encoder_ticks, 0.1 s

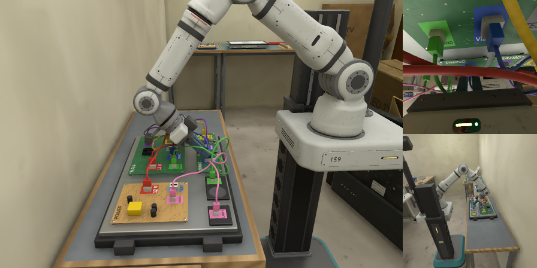R joints 85 47 98 5 78 3, 116 -403 71, 1 69 -72, -100 1 -1, 9. Torso joints 551. Base. Camera 873 -448 468, -91 4 -41, 5 100 -1
3010,2587,3164,2099,2939,2083,9,551,0,0,2048

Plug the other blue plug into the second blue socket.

3010,2592,3170,2098,2916,2082,0,550,0,0,2048
